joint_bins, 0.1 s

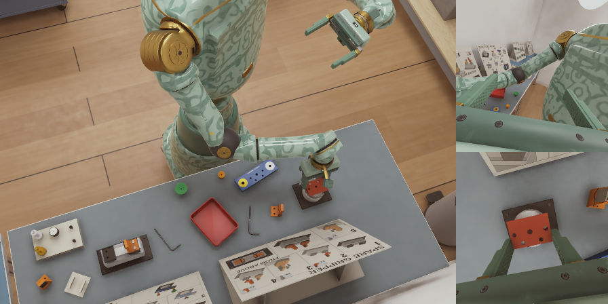R joints 39 8 -41 74 57 -116 -70, 509 -132 949, 15 -12 -98, -59 -81 0, 63. L joints 39 40 -32 114 -71 84 -78, 326 65 1300, -37 -93 -7, -93 36 9, 110. Torso joints 495. Base. Camera 487 -726 2288, -18 35 -92, 82 56 5

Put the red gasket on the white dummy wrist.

128 128 127 126 127 130 127 138 128 128 128 128 128 128 128 255 128 128 128 128
